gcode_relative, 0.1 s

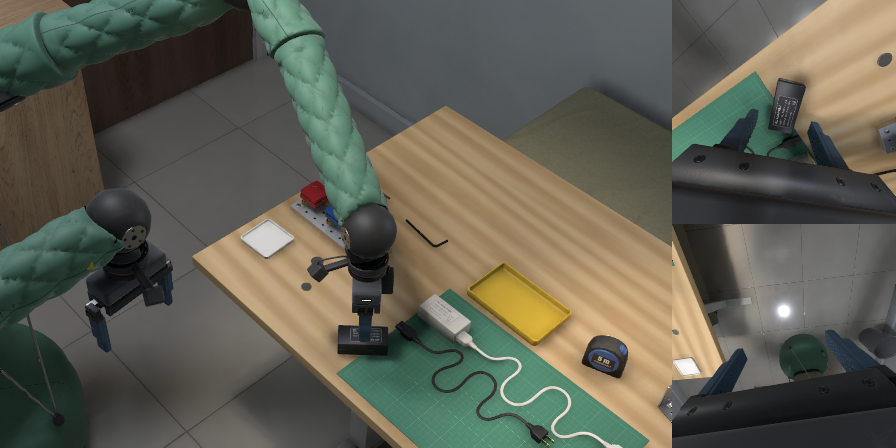R 699 59 237, 0 0 -100, 0 -100 0, 110. L 882 398 81, 4 -1 -100, -62 79 -3, 70. Camera 1457 -438 1310, -44 56 -70, 77 64 4

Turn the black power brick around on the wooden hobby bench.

T1 G91 G1 X-0.3 Y-0.3 Z0.2
T2 G91 G1 X-0.4 Y-0.2 Z-7.3
